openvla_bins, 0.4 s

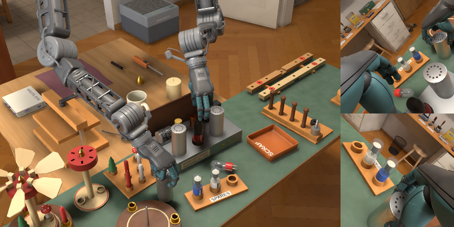R -17 197 1278, 6 81 58, 80 31 -51, 42, tips 16 16 125, 24 72 125, 6 73 125, -10 43 56. L 92 -14 1367, 4 80 60, -27 -57 78, 65, tips 15 -7 124, 24 -87 125, 6 -87 125, -10 -40 67. Base. Camera 1770, -4 -79 -61

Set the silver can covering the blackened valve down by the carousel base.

128 126 126 128 128 128 74 127 112 131 129 136 129 129 136 130 128 128 128 128 144 140 128 128 128 121 128 118 128 128 138 128 128 138 128 128 128 128 128 128 128
